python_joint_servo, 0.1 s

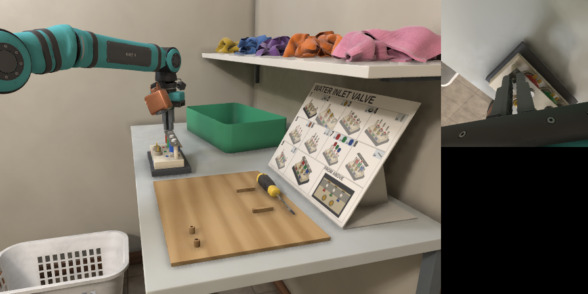R joints -27 26 71 0 83 167, 824 385 111, 0 1 -100, 64 -77 0, 8. Camera 323 -680 376, 54 80 -28, 83 -56 -1
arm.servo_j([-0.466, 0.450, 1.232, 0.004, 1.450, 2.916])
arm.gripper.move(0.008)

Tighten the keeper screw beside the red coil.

arm.servo_j([-0.466, 0.449, 1.234, -0.003, 1.449, 2.508])
arm.gripper.move(0.023)
